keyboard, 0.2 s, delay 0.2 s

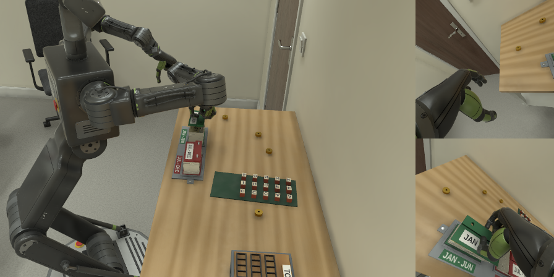R 2 788 1335, -7 100 1, 100 7 -4, 10, tips 18 29 106, 18 64 108, 6 45 63, -10 42 56, -22 42 51. L -150 734 1589, 0 100 0, -89 0 -45, 73, tips 15 -3 124, 24 -90 125, 6 -90 125, -10 -40 66, -21 -39 59. Base. Camera 880, 2 55 84, 100 -3 0

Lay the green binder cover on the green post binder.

R> a1 f8 x10
